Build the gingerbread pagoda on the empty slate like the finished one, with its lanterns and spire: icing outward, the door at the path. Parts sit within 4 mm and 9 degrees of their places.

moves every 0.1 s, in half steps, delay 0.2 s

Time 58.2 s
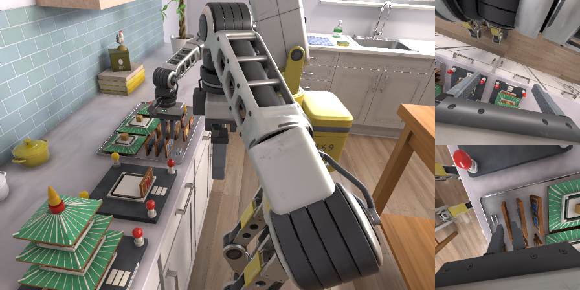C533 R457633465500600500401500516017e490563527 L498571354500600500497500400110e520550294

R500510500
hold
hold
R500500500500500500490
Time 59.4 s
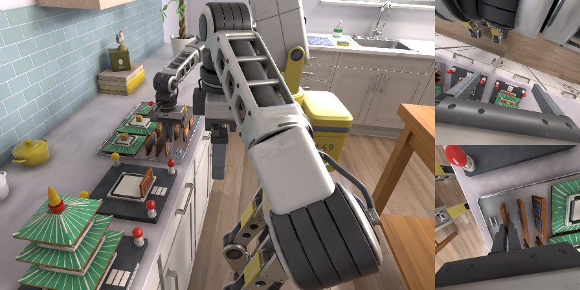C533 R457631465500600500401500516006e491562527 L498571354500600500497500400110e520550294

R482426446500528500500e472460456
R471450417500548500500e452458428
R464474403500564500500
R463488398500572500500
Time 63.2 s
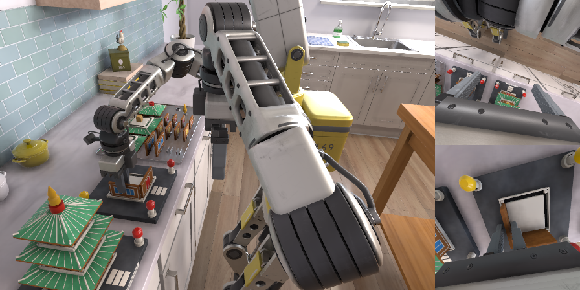C533 R434633399500600500516500599017e468559460 L498571354500600500497500400110e520550294

R500486500
R501472502500502500500
R503454519500508500500
R508446541500516500500
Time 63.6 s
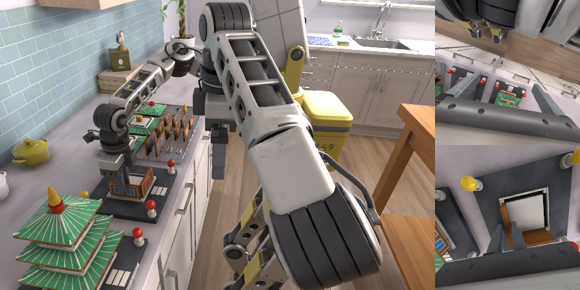C533 R434630400500600500517500599017e468558461 L498571354500600500497500400110e520550294

R514462567500538500500
R520484587500560500500e516454578
R521496598500572500500e521456581
R521500600500574500500e527462583
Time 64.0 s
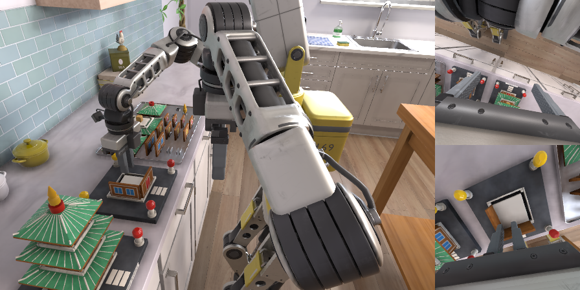C533 R437623413499600500543500590017e471548474 L498571354500600500497500400110e520550294

R521502600500574498500e530468580
R521502600500576498500
R523502598500576500500
R523502598500574500500e539492582
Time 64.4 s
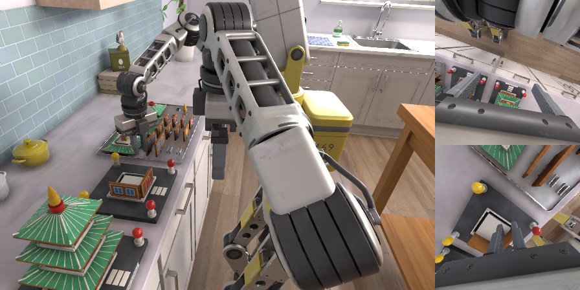C533 R442623435500600500584500554017e477541491 L498571354500600500497500400110e520550294

R521502598500572498500e539502582
R520504596500570498500e544500573
R518508585500556500500e540512570
R515512572500540500500e531532567
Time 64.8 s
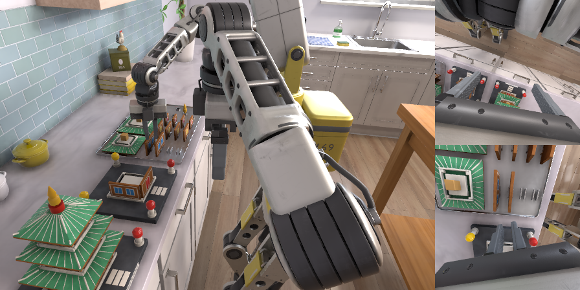C533 R446623456500600499600500502017e486540509 L498571354500600500497500400110e520550294

R509522546502522499500e513538547
R504526517e498528518
R500518502
hold
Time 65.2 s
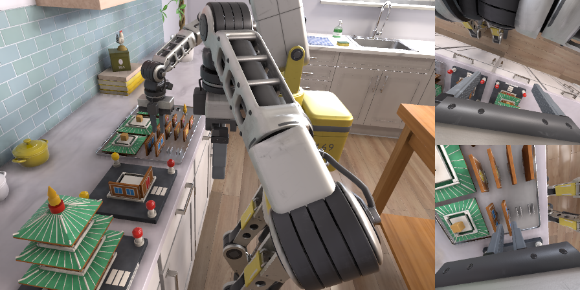C533 R449627466500600500599500483017e490546519 L498571354500600500497500400110e520550294

hold
hold
R500506500
R500516500
R500528500
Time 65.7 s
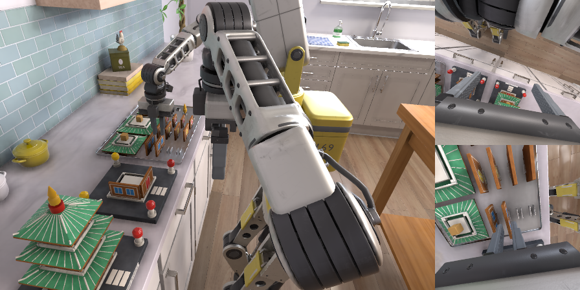C533 R448628466500600500599500483017e490547519 L498571354500600500497500400110e520550294

R500536500e487522501
R498530500e490526506
R500520500e494522507
R500510500
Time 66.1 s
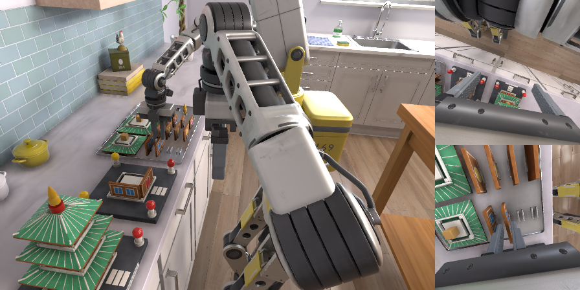C533 R449635466500600500599500483017e487551519 L498571354500600500497500400110e520550294

hold
hold
hold
R500500500500500500490
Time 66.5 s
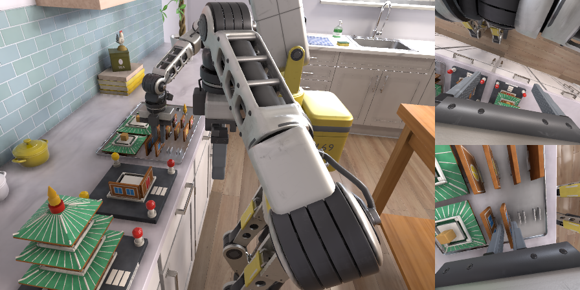C533 R448636466500600500599500483017e487552519 L498571354500600500497500400110e520550294

hold
hold
hold
R500492500
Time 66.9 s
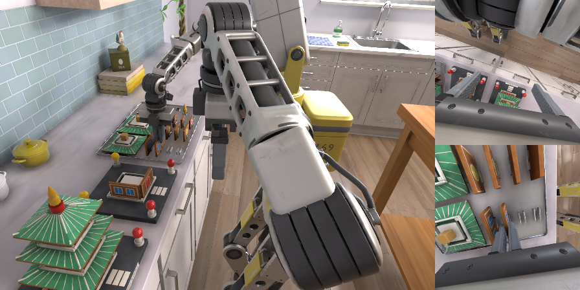C533 R448636466500600500599500483006e487552519 L498571354500600500497500400110e520550294

R500478500
R500452500
R500422500
R495414488500486500500
R485428469500464500500
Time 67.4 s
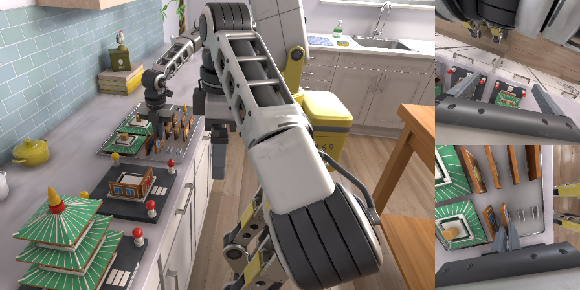C533 R448629466500600500599500483006e490549520 L498571354500600500497500400110e520550294

R478454457500444500500
R476478455500430500500
R480492458500424500500
R479494460500424500500
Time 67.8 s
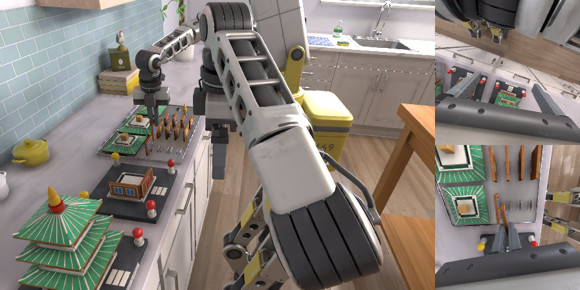C533 R445615459500600500599500514006e487546515 L498571354500600500497500400110e520550294

R479496462500424500500
R479496460500424500500e474506465
R479496460500422500500e476506465
R479496460500422500500e476510465
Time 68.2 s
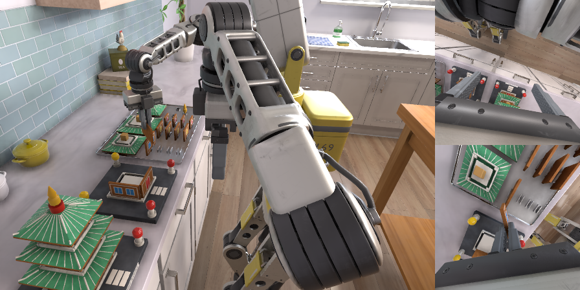C533 R440614451500600500575500566006e481548508 L498571354500600500497500400110e520550294

R479498460500424500500e476514465
R479498460500424500500e478512464
R479496460500424502500
R479496460500424502500
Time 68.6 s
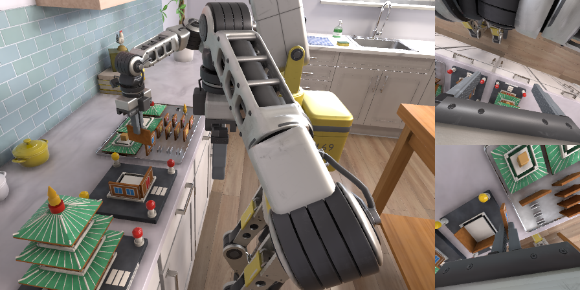C533 R436614442500600500528500596006e475551500 L498571354500600500497500400110e520550294

R479496460500422500500
R479496460500422500500
R479496460500424500500
R479496460500424500500
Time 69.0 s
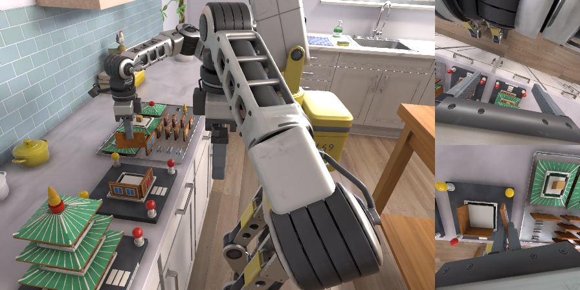C533 R431613433500600500471500596006e471554491 L498571354500600500497500400110e520550294

R479498460500422500500
R477498459498422500500
R478498457500424500500
R478500455500426502500
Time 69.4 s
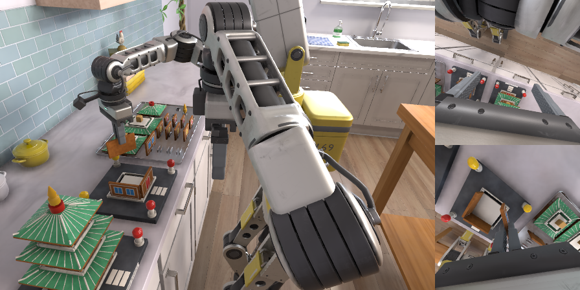C533 R427612424500600500423500564006e468557482 L498571354500600500497500400110e520550294

R481514460500440502500
R485534468500462500500
R493552478500482500500
R505564489
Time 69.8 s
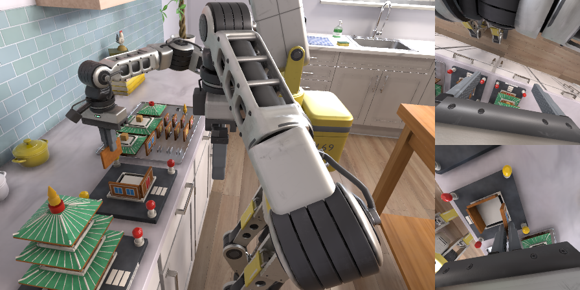C533 R422614415500600500402500521006e466562471 L498571354500600500497500400110e520550294

R511562497
R510548500
R504528501
R502512500
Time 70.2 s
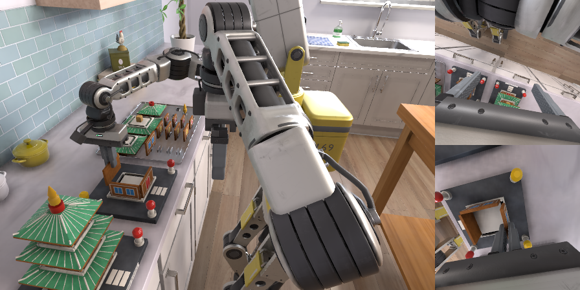C533 R424627413500600500401500516006e465567472 L498571354500600500497500400110e520550294

hold
hold
hold
R500500500
